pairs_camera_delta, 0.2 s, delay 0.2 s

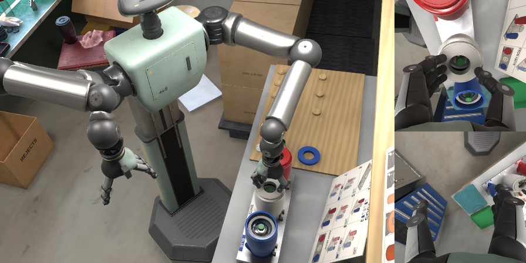R -195 149 1130, 12 63 77, 78 -54 32, 126, tips 0 -75 145, 23 74 147, 0 74 147, -23 74 147. L 267 194 1464, 12 63 76, 82 37 -43, 54, tips 0 38 145, 23 -34 146, 0 -34 147, -23 -34 146. Base. Camera 2300, -12 -63 -76

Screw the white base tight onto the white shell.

R: position x=+0 y=+0 z=+0 rotation rx=-0.1 ry=+0.0 rz=+0.0 index index_x=+0 index_y=+0 index_z=+0 middle middle_x=+0 middle_y=+0 middle_z=+0 ring ring_x=+0 ring_y=+0 ring_z=+0 | L: position x=+0 y=+1 z=+0 rotation rx=-5.8 ry=-30.5 rz=-37.0 grip=+2 thumb thumb_x=+0 thumb_y=+0 thumb_z=+1 index index_x=+0 index_y=-2 index_z=+1 middle middle_x=+0 middle_y=-1 middle_z=+1 ring ring_x=+0 ring_y=-2 ring_z=+1 | base forward=+0 left=+0 turn_left=+0.0
